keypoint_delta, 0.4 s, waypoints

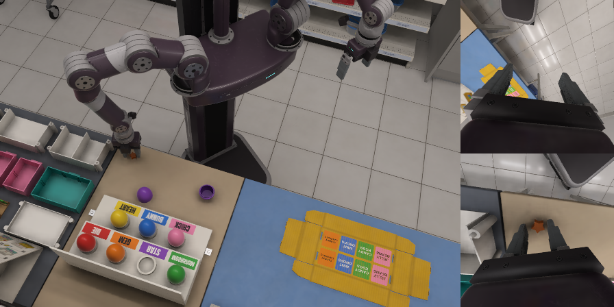R -337 1379 777, 1 100 1, 100 -1 0, 41. L 418 981 872, 0 100 0, 85 0 52, 94. Base. Camera 1405, 3 87 49, 100 -3 0

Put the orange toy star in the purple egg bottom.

R501509500499501500499501500 L500500500 B500500500
